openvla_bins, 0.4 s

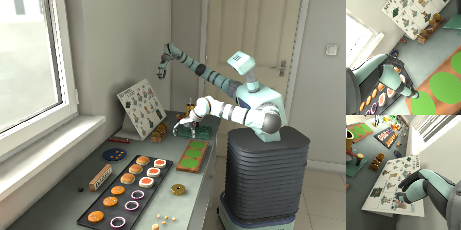R -69 -253 1884, -2 93 36, -57 29 -77, 13, tips 13 27 104, 18 53 105, 3 53 105. L 60 100 1392, -3 93 38, 94 15 -30, 76, tips 12 5 104, 18 -84 105, 3 -83 105. Base. Camera 1531, 1 -93 -36

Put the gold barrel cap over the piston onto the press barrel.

128 128 128 128 128 128 42 128 128 128 128 128 128 128 128 128 117 175 71 128 107 119 239 128 128 128 128 128 128 128 128 128 128 128 128
